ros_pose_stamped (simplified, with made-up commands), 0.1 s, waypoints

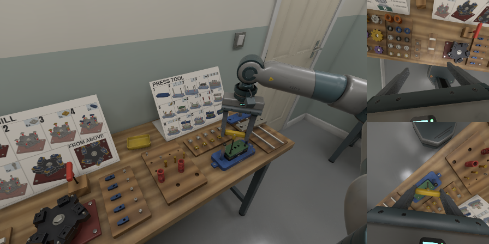R 506 -410 981, 0 -1 -100, 64 77 -1, 77. L 391 401 1126, 0 0 -100, 41 -91 0, 128. Base. Camera 134 -34 1417, 73 -31 -61, -39 -92 0
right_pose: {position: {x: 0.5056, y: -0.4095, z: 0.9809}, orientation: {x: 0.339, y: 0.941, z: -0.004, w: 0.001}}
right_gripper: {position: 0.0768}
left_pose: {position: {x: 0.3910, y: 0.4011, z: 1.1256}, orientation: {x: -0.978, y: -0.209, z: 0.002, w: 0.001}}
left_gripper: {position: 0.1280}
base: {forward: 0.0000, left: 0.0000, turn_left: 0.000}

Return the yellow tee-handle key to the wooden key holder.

right_pose: {position: {x: 0.5053, y: -0.4100, z: 0.9880}, orientation: {x: 0.332, y: 0.943, z: -0.004, w: 0.001}}
right_gripper: {position: 0.0669}
left_pose: {position: {x: 0.3911, y: 0.4015, z: 1.1254}, orientation: {x: -0.978, y: -0.209, z: 0.003, w: -0.001}}
base: {forward: -0.0002, left: -0.0001, turn_left: -0.001}
